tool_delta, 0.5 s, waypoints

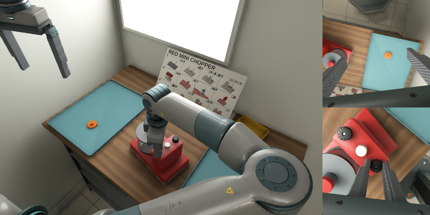R -9 655 429, 0 100 0, -16 0 -99, 25. L -333 342 497, 0 100 0, -96 0 27, 128. Camera 803, 0 71 71, 100 0 0

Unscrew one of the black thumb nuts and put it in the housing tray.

R499500500500500358490 L500500500500500500500
